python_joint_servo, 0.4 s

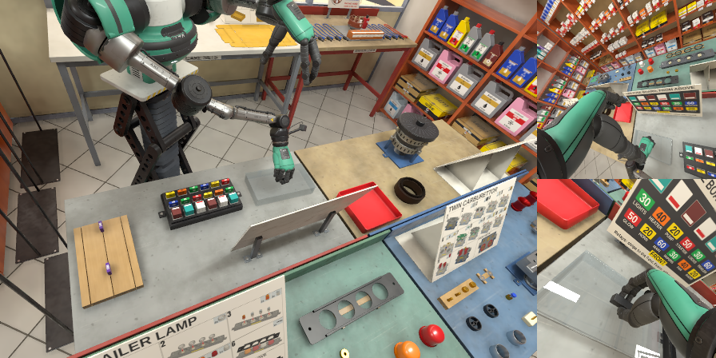R joints 56 -16 -84 34 20 -77 102, 530 66 60, 0 -1 -100, 79 -61 0, 14, tips 15 30 124, 24 59 126, 6 59 125, -10 40 66, -21 39 59. L joints 97 0 -59 76 52 -108 61, 490 -85 555, 0 0 -100, -100 0 0, 96, tips 15 12 123, 21 -106 124, 4 -106 125, -13 -107 122, -28 -104 102. Torso joints 441. Base. Camera 710 -684 871, -20 64 -74, 86 48 19
right.servo_j([0.970, -0.278, -1.472, 0.597, 0.342, -1.336, 1.788])
right.gripper.move(0.014)
right.move_thumb(0.015, 0.030, 0.124)
right.move_index(0.024, 0.059, 0.126)
right.move_middle(0.006, 0.059, 0.125)
right.move_ring(-0.010, 0.040, 0.066)
right.move_little(-0.021, 0.039, 0.059)
left.servo_j([1.693, 0.005, -1.028, 1.333, 0.899, -1.890, 1.068])
left.gripper.move(0.096)
left.move_thumb(0.015, 0.012, 0.123)
left.move_index(0.021, -0.106, 0.124)
left.move_middle(0.004, -0.106, 0.125)
left.move_ring(-0.013, -0.107, 0.122)
left.move_little(-0.028, -0.104, 0.102)
torso.move(0.441)
base.move(0.000, 0.000, 0.000)

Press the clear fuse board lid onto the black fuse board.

right.servo_j([0.987, -0.226, -1.457, 0.713, 0.347, -1.406, 1.788])
right.gripper.move(0.000)
right.move_thumb(0.017, 0.050, 0.118)
right.move_index(0.022, 0.049, 0.122)
right.move_middle(0.006, 0.052, 0.122)
right.move_ring(-0.010, 0.040, 0.063)
right.move_little(-0.021, 0.039, 0.057)
